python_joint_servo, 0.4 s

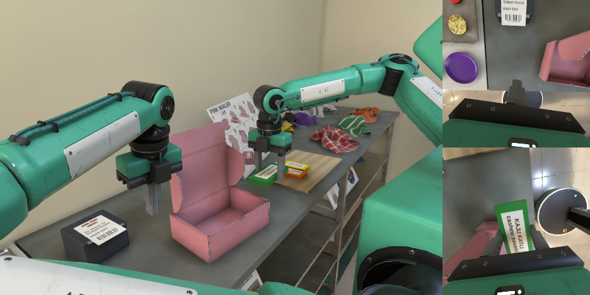R joints 119 35 -109 106 -68 83 -37, 541 -140 146, 0 -1 -100, -98 -21 0, 58. L joints 118 53 -96 116 105 -94 66, 511 237 201, 13 0 -99, 6 -100 1, 0. Torso joints 494. Base. Camera 19 463 501, 73 -60 -33, -65 -76 -4
right.servo_j([2.085, 0.615, -1.903, 1.852, -1.183, 1.452, -0.640])
right.gripper.move(0.058)
left.servo_j([2.060, 0.918, -1.674, 2.017, 1.839, -1.640, 1.154])
left.gripper.move(0.000)
torso.move(0.494)
base.move(0.000, 0.000, 0.000)

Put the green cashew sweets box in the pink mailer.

right.servo_j([2.051, 0.355, -1.880, 1.678, -1.137, 1.414, -0.453])
right.gripper.move(0.049)
left.servo_j([2.061, 0.919, -1.673, 2.018, 1.840, -1.640, 1.155])
